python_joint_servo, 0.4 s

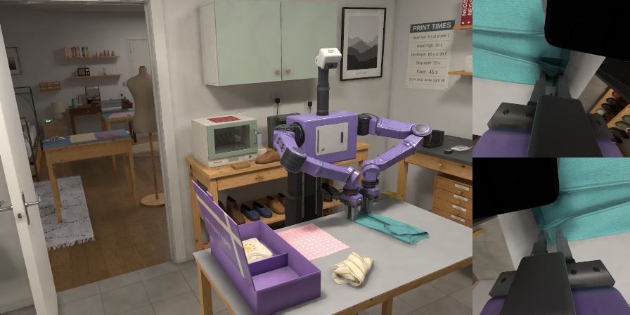R joints 86 28 65 120 -87 -75 15, 329 -33 16, -1 8 -100, 98 20 0, 23. L joints 86 37 61 129 -94 -75 40, 307 74 17, 2 -9 -100, -98 -20 0, 23. Torso joints 813. Base. Camera 1583 -1155 786, -88 38 -27, 41 91 -5
right.servo_j([1.493, 0.493, 1.128, 2.088, -1.511, -1.309, 0.261])
right.gripper.move(0.023)
left.servo_j([1.507, 0.647, 1.068, 2.249, -1.635, -1.305, 0.698])
left.gripper.move(0.023)
torso.move(0.813)
base.move(0.000, 0.000, 0.000)

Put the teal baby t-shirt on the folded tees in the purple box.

right.servo_j([1.488, 0.489, 1.132, 2.060, -1.503, -1.304, 0.235])
right.gripper.move(0.015)
left.servo_j([1.507, 0.654, 1.069, 2.231, -1.630, -1.294, 0.667])
left.gripper.move(0.014)
